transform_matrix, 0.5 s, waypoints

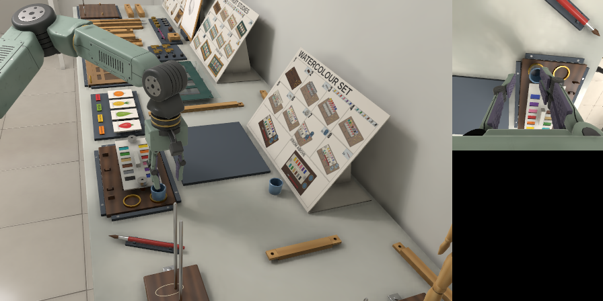R 621 -74 81, 0 0 -100, -98 18 0, 46. Base. Camera 307 -718 667, 49 65 -58, 83 -56 7
matrix: -0.176 -0.984 0.000 0.621 -0.984 0.176 -0.001 -0.074 0.001 0.000 -1.000 0.081; gripper: 0.046
base: 0.000 0.000 0.000

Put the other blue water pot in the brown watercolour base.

matrix: 0.388 -0.922 -0.004 0.774 -0.922 -0.388 -0.002 -0.140 0.000 0.004 -1.000 0.085; gripper: 0.050
